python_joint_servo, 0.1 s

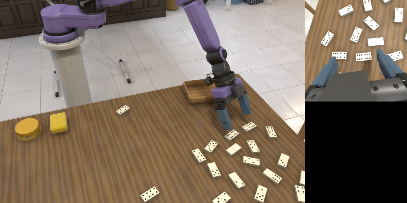R joints -21 18 64 85 91 -13 -71, 671 29 69, 51 -20 -83, -36 -93 0, 94. Camera 713 -635 675, -35 66 -66, 89 46 -1
arm.servo_j([-0.363, 0.307, 1.115, 1.479, 1.596, -0.231, -1.235])
arm.gripper.move(0.094)

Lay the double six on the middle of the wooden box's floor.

arm.servo_j([-0.355, 0.314, 1.132, 1.471, 1.614, -0.248, -1.209])
